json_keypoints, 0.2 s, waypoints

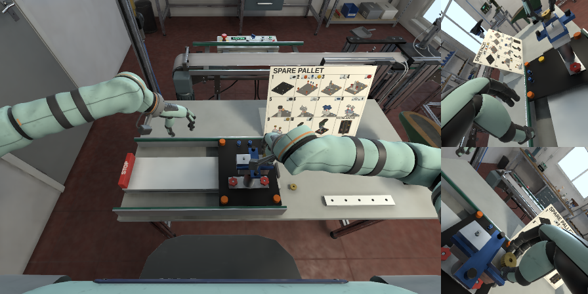R 366 -130 249, 0 0 -100, 100 -1 0, 20, tips 11 22 104, 21 55 105, 5 55 105. L 462 121 249, 0 0 -100, -50 87 0, 46, tips 13 -10 105, 20 -68 106, 5 -69 105. Base. Head 0 54. Camera 76 0 719, 57 0 -82, 0 -100 0
{"right": {"points": [366.3, -129.9, 369.1, 345.9, -130.3, 249.2, 385.5, -130.6, 249.0], "thumb": [10.6, 22.5, 104.1], "index": [20.8, 54.6, 105.2], "middle": [5.4, 54.6, 105.4]}, "left": {"points": [462.0, 120.9, 369.4, 445.4, 149.6, 249.4, 478.4, 92.2, 249.4], "thumb": [13.1, -9.8, 104.8], "index": [20.0, -68.4, 105.8], "middle": [5.1, -68.8, 105.2]}, "base": [0.0, 0.0, 0.000], "head": [0.001, 0.948]}

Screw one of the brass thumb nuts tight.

{"right": {"points": [365.9, -129.8, 369.5, 346.5, -139.3, 249.6, 384.9, -121.8, 249.4], "thumb": [9.7, 20.9, 104.1], "index": [20.7, 57.0, 105.2], "middle": [5.5, 55.7, 105.2]}, "left": {"points": [461.8, 121.1, 369.5, 445.1, 149.8, 249.5, 478.1, 92.3, 249.5], "thumb": [13.0, -9.9, 104.8], "index": [20.0, -68.5, 105.8], "middle": [5.1, -68.9, 105.2]}, "base": [0.1, 0.0, 0.000]}
